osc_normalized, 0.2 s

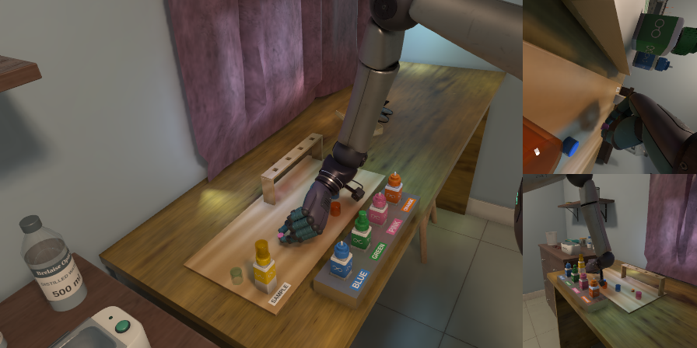R 559 99 35, 69 51 -51, -64 76 -12, 2, tips 15 34 125, 16 58 126, 6 44 66, -10 41 59, -22 40 54. Base. Camera 157 647 635, 54 -65 -54, -81 -59 -9

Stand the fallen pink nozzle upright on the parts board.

[-0.001, 0.000, -0.050, 0.000, 0.000, 0.000, 1.00, 0.000, 0.000, 0.000, 0.000, 0.000, 0.000, 0.000, 0.000, 0.000, 0.000, 0.000, 0.000, 0.000, 0.000, 0.000, 0.000, 0.000, 0.000]
